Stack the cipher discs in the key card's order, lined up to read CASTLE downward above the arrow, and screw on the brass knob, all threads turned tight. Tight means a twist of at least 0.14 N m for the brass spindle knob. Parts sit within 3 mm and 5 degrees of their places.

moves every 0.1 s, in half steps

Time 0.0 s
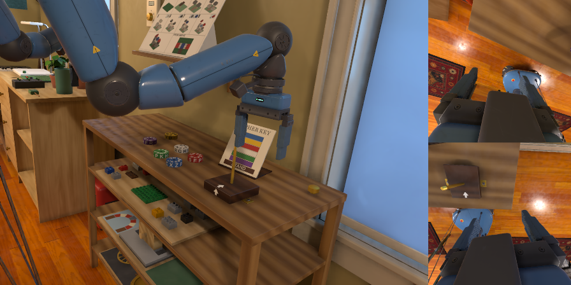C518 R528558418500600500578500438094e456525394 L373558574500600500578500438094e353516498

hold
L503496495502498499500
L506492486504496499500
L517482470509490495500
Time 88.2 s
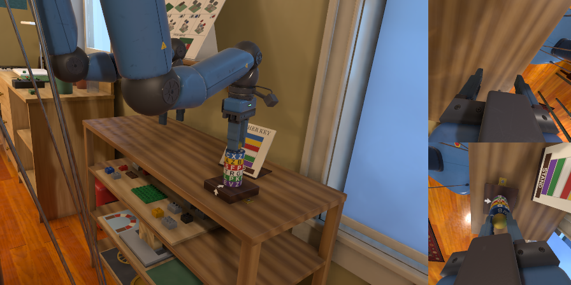C518 R519568452500600500561500579031e473522388 L469570514500600500439500420072e407523465

R499498502500610500500
R499498504502610499500
R499500504502610499500
R499500504502610499500
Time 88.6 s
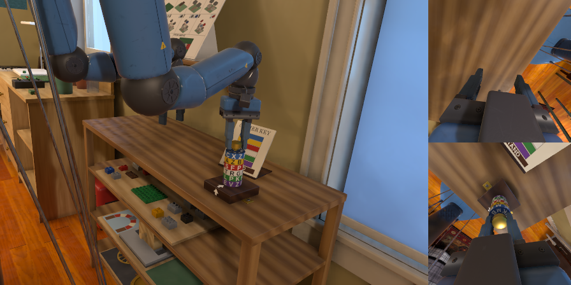C518 R519568452500600500600500509031e473522388 L469570514500600500439500420072e407523465

R499500504502612499500
R501500504500612500500
R501500504500610500500
R501500504502610499500
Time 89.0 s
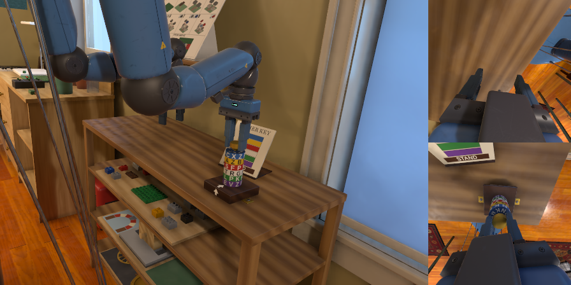C518 R518568452500600500574500432031e473522388 L469570514500600500440500420072e407523465

R501498504502612499500
R501498504502612499500
R503498503500610500500
R503498503500610500500
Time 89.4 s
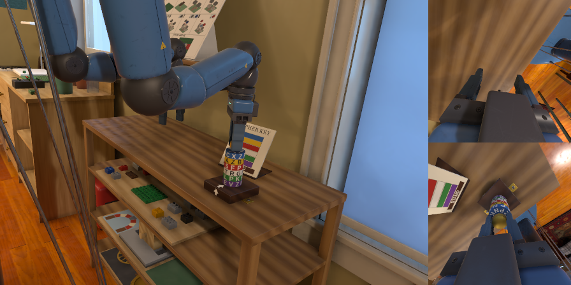C518 R518568452500600500499500400031e473522388 L469570514500600500440500420072e407523465

R502498501501612498500
R502498501499612498500
R502498501500610500500
R502500501502610499500
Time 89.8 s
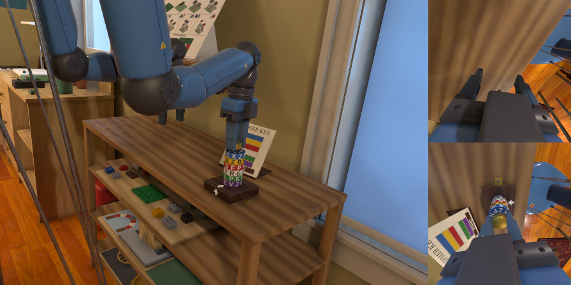C518 R518568453500600500425500434031e473522388 L469570514500600500440500420072e407523465

R502500501502610499500
R500500500500610500500
R500500500500610500500
R500500500500602500510
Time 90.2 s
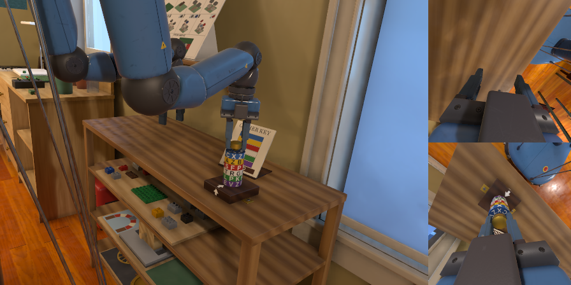C518 R519568453500600500401500511031e473522388 L469570514500600500439500420072e407523465

R500500500500564500500
R500498500500524500500
hold
R500500500
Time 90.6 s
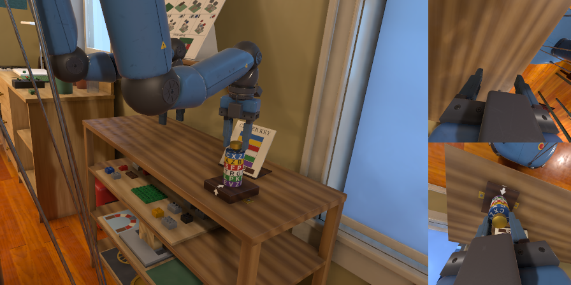C518 R519568453500600500408500539041e473522388 L469570514500600500440500420072e407523465

hold
hold
hold
R500500500500452500500
R500500500500406500500
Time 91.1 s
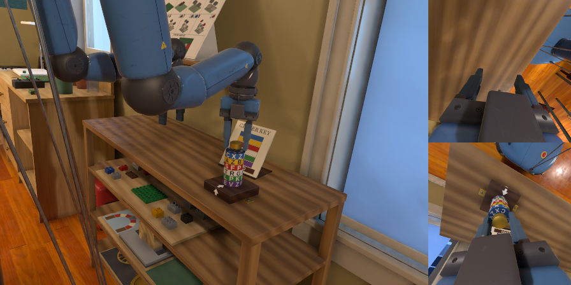C518 R519568453500600500401500515041e473522388 L469570514500600500440500420072e407523465

R500498500499392498500
R499498498499392498500
R498500499500390500500
R500500500500390500500
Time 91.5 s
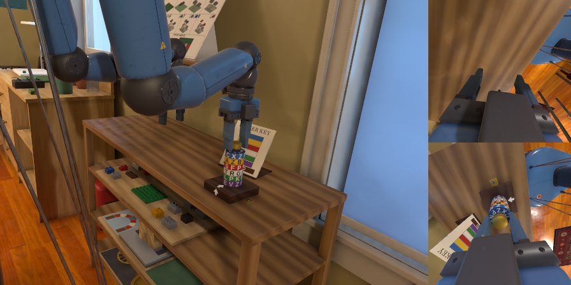C518 R519568453500600500422501438041e473522388 L469570514500600500440500420072e407523465

R500500500500390500500
R500500500500390500500
R500500500500390500500
R500498500500390500500
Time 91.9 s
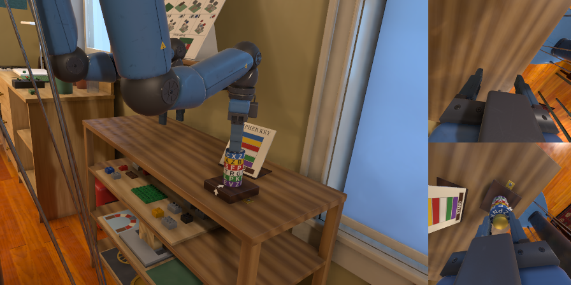C518 R519568453500600501494501400041e473522388 L469570514500600500439500420072e407523465

R500498500498390501500
R500498500500390500500
R500500500500390500500
R499500498499390498500
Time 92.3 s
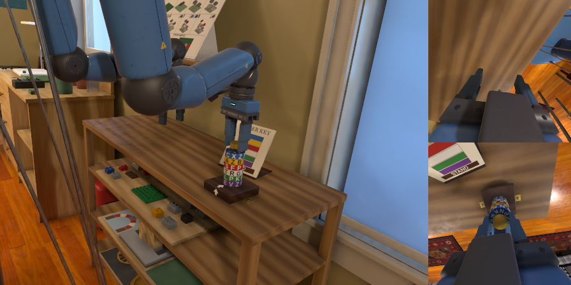C518 R519568453500600500570500428041e473522388 L469570514500600500440500420072e407523465

R500500500499390498500
R498500501500390500500
R500500500500390500500
R500500500500390500500
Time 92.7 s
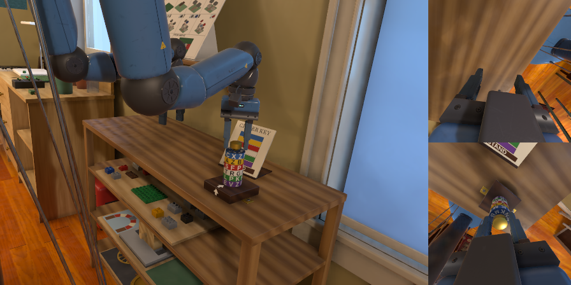C518 R519568453500600501600500504041e473522388 L469570514500600500440500420072e407523465

R500500500500390500500
R500498500499390498500
R499498498499390498500
R499500498500390500500
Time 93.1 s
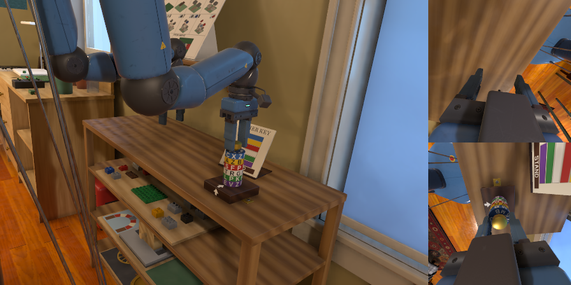C518 R519568453500600500564499577041e473522388 L469570514500600500440500420072e407523465

R500500500500390500500
R500498500499390498500
R500498500499390498500
R498500501500390500500
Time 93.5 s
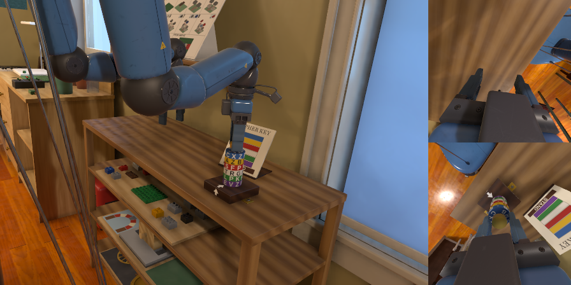C518 R519568453500600500486500599041e473522388 L469570514500600500440500420072e407523465

R500500500500392500500
R500500500500402500460
R500500500500438500500
R500500500500474500500
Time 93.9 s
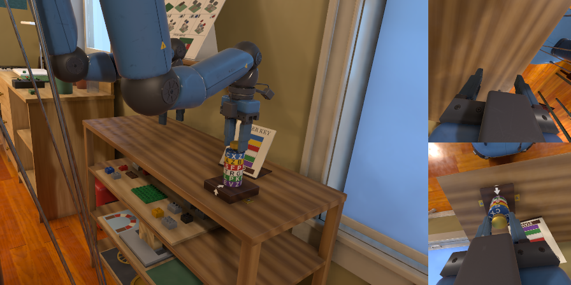C518 R519568453500600500434500575041e473522388 L469570514500600500440500420072e407523465

hold
hold
hold
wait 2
R498498501500546500500
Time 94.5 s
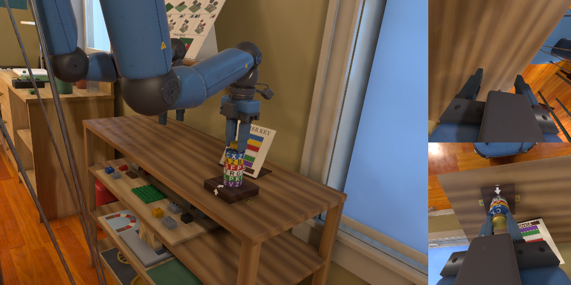C518 R519568453500600500433500574031e473522388 L469570514500600500439500420072e407523465

R498498501500594500500
R498498501500610500500
R498498501500610500500
R498498501500610500500
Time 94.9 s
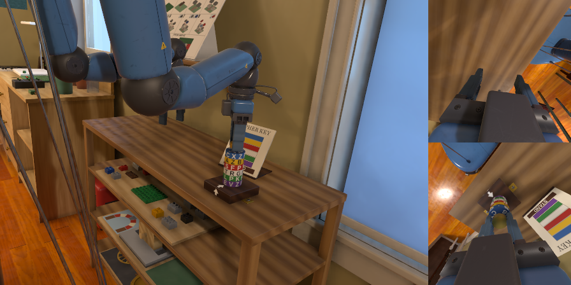C518 R519568452500600500502500600031e473522388 L469570514500600500439500420072e407523465

R499498502500610500500
R499498502500612500500
R499498502500612500500
R499498502500610500500
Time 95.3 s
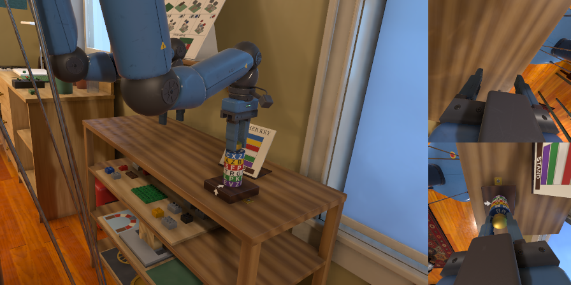C518 R519568452500600500576500565031e473522388 L469570514500600500439500420072e407523465

R499498504502610499500
R499498504502612499500
R499498504502612501500
R499498504502610499500
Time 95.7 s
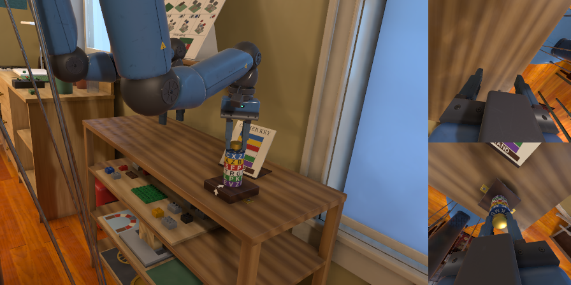C518 R519568452500600500599500488031e473522388 L469570514500600500439500420072e407523465

R501498504502610499500
R501498504502612499500
R501498504502612499500
R501498504502610499500
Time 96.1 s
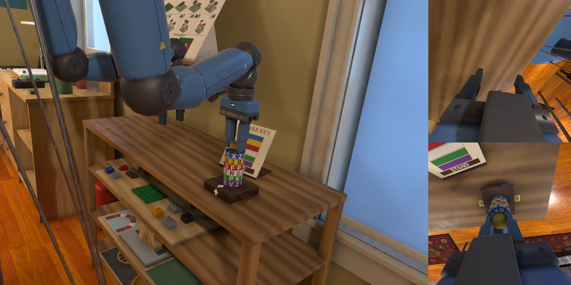C518 R518568452500600500558500418031e473522388 L469570514500600500440500420072e407523465

R501498504502612499500
R503498503502612499500
R503498503502612499500
R502498501502612499500
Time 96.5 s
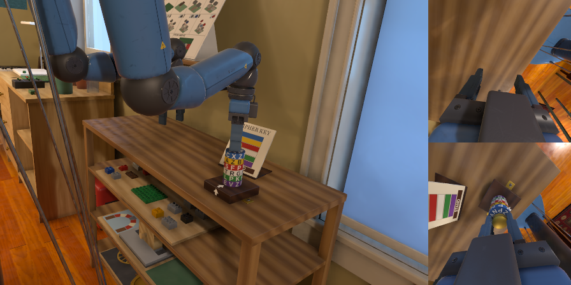C518 R518568452500600500478500402031e473522388 L469570514500600500440500420072e407523465

R502498501502610499500
R502498501502610499500
R502498501502610499500
R502498501500610500500
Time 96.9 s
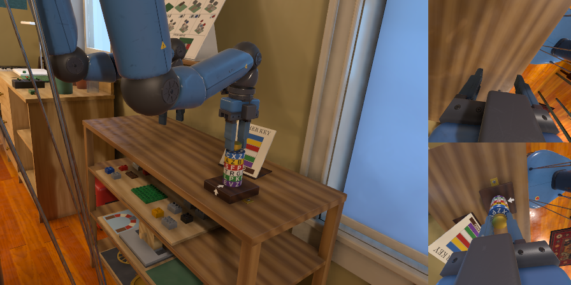C518 R518568453500600500413500451031e473522388 L469570514500600500440500420072e407523465

R502498499499610498500
R500498500499612498500
R500500500500604500510
R500498500500564500500
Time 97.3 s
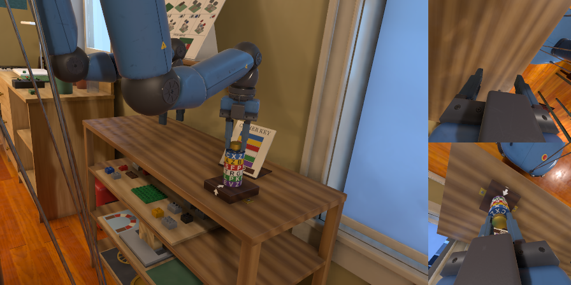C518 R519569453500600500405500530031e473522388 L469570514500600500439500420072e407523465

hold
hold
R500502500500500500500
hold
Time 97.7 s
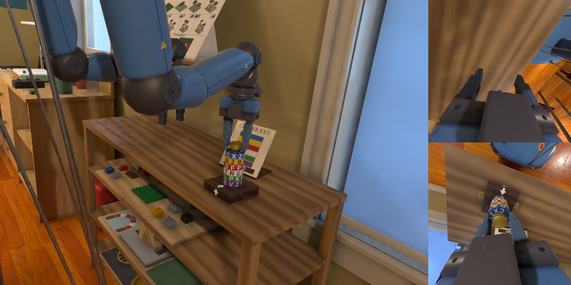C518 R519568453500600500408500539041e473522388 L469570514500600500440500420072e407523465

R499500498
hold
hold
R500500500500454500500
R500500500500406500500
